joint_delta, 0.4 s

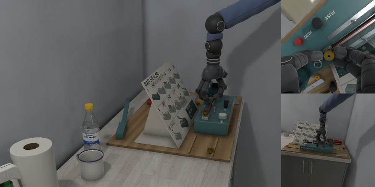R joints 106 49 -124 109 -67 3 84, 712 -345 97, 0 0 -100, 45 89 0, 22, tips 0 -23 159, 15 22 160, -15 22 160. Torso joints 830. Base. Camera 119 1112 657, 54 -78 -32, -83 -56 -3

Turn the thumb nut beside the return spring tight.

R500500500500500501500490t500503500i500493500m500493500 B500500500
